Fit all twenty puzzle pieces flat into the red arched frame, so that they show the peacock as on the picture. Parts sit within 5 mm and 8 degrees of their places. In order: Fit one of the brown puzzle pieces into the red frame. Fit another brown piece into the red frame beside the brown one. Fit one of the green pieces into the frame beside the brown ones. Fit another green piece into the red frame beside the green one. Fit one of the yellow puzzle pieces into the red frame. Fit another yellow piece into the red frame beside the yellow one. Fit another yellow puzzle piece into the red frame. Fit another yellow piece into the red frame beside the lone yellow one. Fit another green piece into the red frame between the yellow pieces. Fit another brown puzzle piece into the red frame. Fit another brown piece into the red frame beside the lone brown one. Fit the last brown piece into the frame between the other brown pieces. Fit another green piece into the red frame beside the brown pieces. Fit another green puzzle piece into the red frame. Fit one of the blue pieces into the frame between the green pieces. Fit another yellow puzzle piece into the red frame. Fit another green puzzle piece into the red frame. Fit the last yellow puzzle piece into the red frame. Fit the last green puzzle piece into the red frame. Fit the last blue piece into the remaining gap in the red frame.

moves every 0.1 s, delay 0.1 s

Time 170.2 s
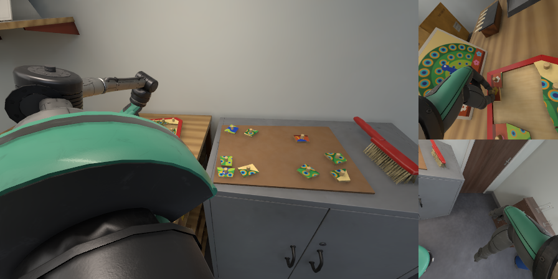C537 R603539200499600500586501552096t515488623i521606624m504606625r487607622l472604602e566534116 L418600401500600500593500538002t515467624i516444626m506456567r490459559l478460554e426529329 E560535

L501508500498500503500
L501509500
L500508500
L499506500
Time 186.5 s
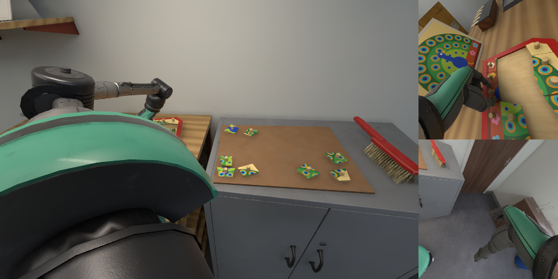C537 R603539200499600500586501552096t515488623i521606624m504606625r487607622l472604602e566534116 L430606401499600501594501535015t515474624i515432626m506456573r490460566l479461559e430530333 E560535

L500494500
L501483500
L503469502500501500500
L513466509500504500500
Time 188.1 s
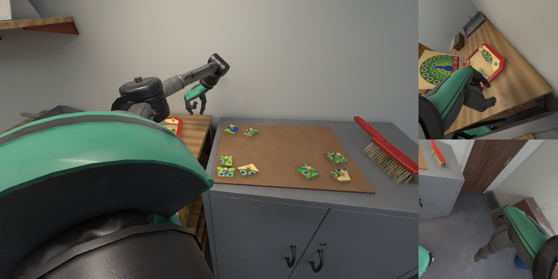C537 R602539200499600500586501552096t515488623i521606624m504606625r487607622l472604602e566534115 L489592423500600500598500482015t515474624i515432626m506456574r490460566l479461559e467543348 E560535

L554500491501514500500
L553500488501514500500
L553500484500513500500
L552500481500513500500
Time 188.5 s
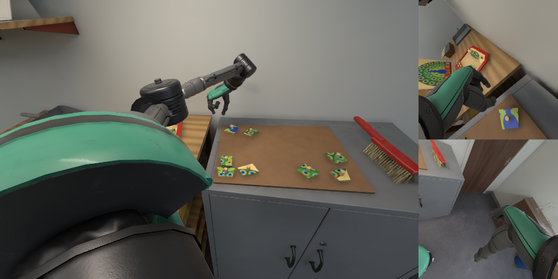C537 R603539200499600500586501552096t515488623i521606624m504606625r487607622l472604602e566534116 L513592419499600500593501462015t515474624i515432626m506456574r490460566l479461559e477545348 E560535

L550500478500513499500
L546503476500512499500e516501499
L542509476500510500500e517502498
L530513482499507500500
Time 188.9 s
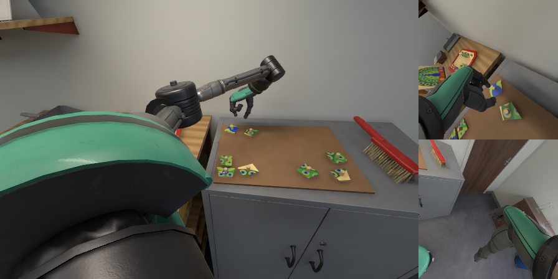C537 R603539200499600500586501552096t515488623i521606624m504606625r487607622l472604602e566534116 L534593409500600501584501446015t515474624i515432626m506456574r490460566l479461559e485546347 E560535

L514516492499504500500
L503515499
L499512501
L499507500
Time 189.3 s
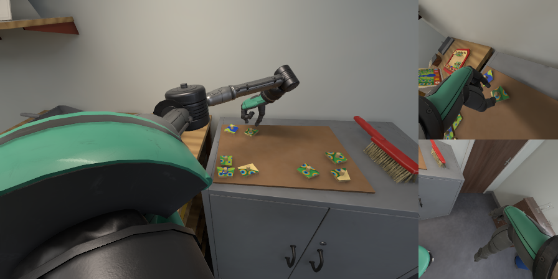C537 R602538200499600500586501552096t515488623i521606624m504606625r487607622l472604602e566533116 L540599405499600500581500441015t515474624i515432626m506456574r490460566l479461559e487548347 E560535

L499504499
L500502500
hold
hold
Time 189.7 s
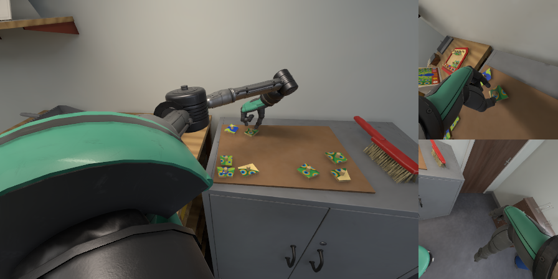C537 R602538200499600500586501552096t515488623i521606624m504606625r487607622l472604602e566533116 L540601406500600500581500441015t515474624i515432626m506456574r490460566l479461559e487549347 E560535

hold
L500507500t500495500i500506500
L500513500
L500514501t499495500i500506500
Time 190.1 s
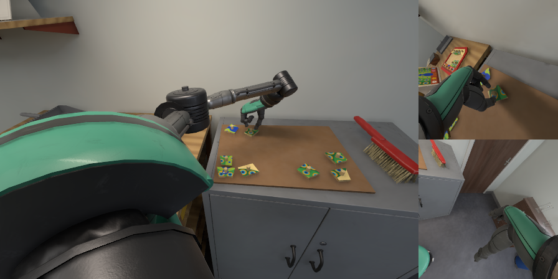C537 R602538200499600500586501552096t515488623i521606624m504606625r487607622l472604602e566533116 L540604406500600500581500441010t515471624i515436626m506456574r490460566l479461559e487550346 E560535

L499511501t500496500i501507500
L500506500t500496500i501506500
Lt500495500i501507500
Lt500500499i501507500
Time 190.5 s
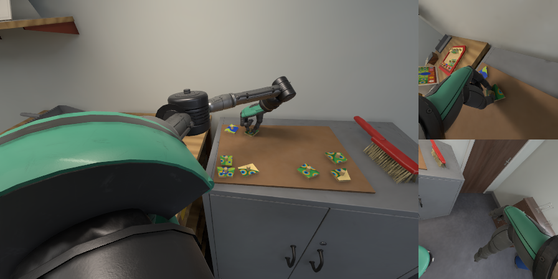C537 R602538200499600500586501552096t515488623i521606624m504606625r487607622l472604602e567533116 L540606406500600500581500442003t515467625i516442626m506456574r490460566l479461559e488551346 E560535

Lt500499499
Lt500494498i501507497m500500499r500500499
Lt501491498m500500497r500500497l501499498
Lt501490498i501507497
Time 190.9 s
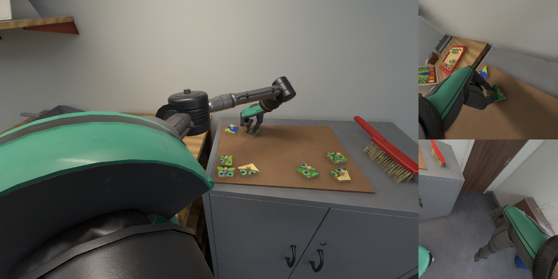C537 R602538200499600500586501552096t515488623i521606624m504606625r487607622l472604602e566533116 L540606406500600500581500442002t515467624i516444626m506456573r490460565l479461559e488551346 E560535

Lt501492499m500500497r500500497l501500497
L500499500m500500497r500500497l500500498
L500492500m500500497l500500498
L499483500t501494498i501507498m500500497r499499498l500499498
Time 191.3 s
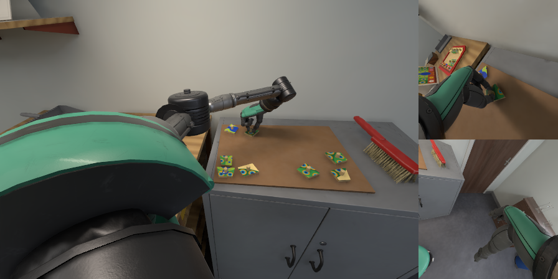C537 R602538200499600500586501552096t515488623i521606624m504606625r487607622l472604602e566533116 L540605406500600500581500441002t515466625i516443626m506456569r491460561l479460555e487550346 E560535

L495470501
L488464503500502500500
L471473509500506499500
L455487514500509499500m500500501
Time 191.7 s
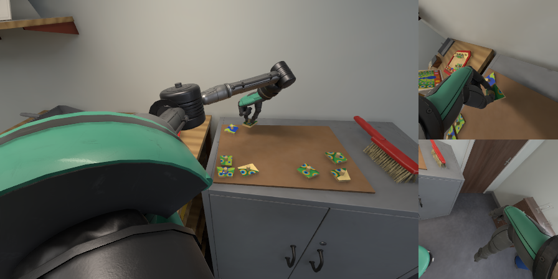C537 R602539200499600500586501552096t515488623i521606624m504606625r487607622l472604602e566533116 L534593408500600500578500438002t515466624i516443626m506456567r490459560l479460554e479546348 E560535

L447495515500510500500
L447499514500510500500
L447500513499510500500
L447499512499510500500
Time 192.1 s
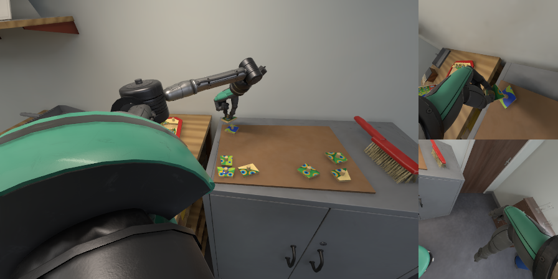C537 R602538200499600500586501552096t515488623i521606624m504606625r487607622l472604602e567533115 L511592414500600500568500427002t515466624i516443626m506456568r490459560l479460554e457542346 E560535

L446498510500510500500
L445499508500510500500
L445499507500510500500l500500501
L445499506500511500500e462483477
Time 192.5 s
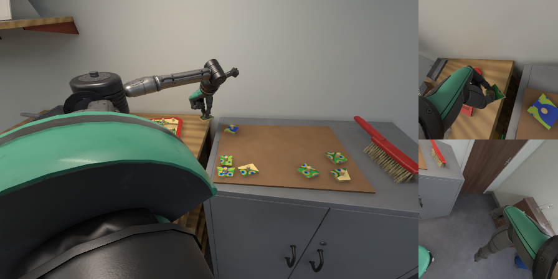C537 R602538200499600500586501552096t515488623i521606624m504606625r487607622l472604602e566533116 L487592418500600500556500417002t515466624i516443626m506456568r490459560l479460554e438534338 E560535

L445500504500511500500i501508498m500500499l501500500
L445500503500510500500i501507498l501500500
L445500501500510500500t500493498l500500499
L445499500500510499500i501508497r500499499
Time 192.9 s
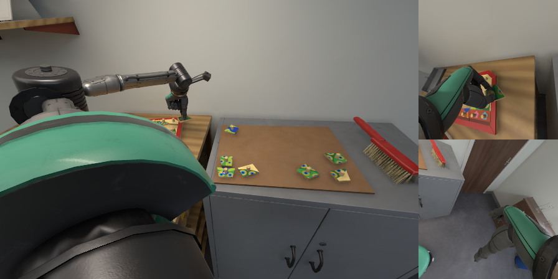C537 R603539200499600500586501552096t515488623i521606624m504606625r487607622l472604602e566534115 L463592420500600500542500409002t515466624i516444626m506456567r490459560l479459555e424528327 E560535

L445499498500510500500m500500499
L445499497500510500500t501493498
L446499495500510500500
L445499494500510500500
